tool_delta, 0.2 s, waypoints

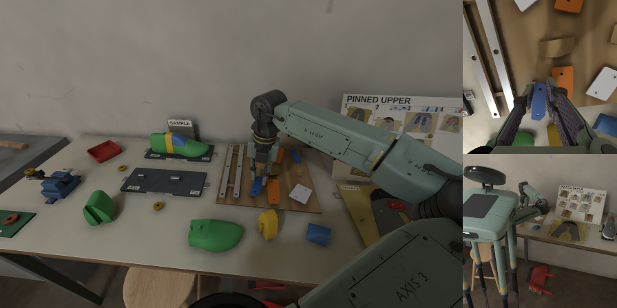R 93 431 413, 0 100 1, 97 0 -26, 22. Base. Camera 490, 0 63 77, 100 0 0

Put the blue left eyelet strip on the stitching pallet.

R499554490500499497486 B500500500
